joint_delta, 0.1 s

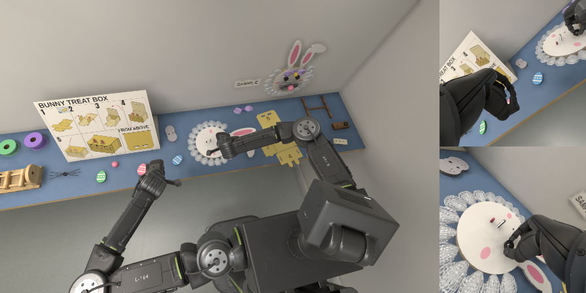R joints 89 0 -115 87 50 -70 107, 520 82 41, 0 0 -100, 100 -7 0, 8, tips 13 26 104, 13 54 105, 6 37 54, -8 36 48, -18 34 44. L joints 107 100 -114 137 57 -59 46, 394 349 150, 0 0 -100, -100 0 0, 0, tips 14 -34 89, 17 -43 91, 6 -37 57, -8 -35 51, -18 -34 46. Torso joints 764. Base. Camera 99 236 1019, 38 -14 -91, -21 -98 7

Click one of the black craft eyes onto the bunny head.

R493498497494495504501492t500507498i501493498m500500500r500500500l500500500 L500500500500500500500500t501498500i500502500m500500500r500500499l500500499 B500500500
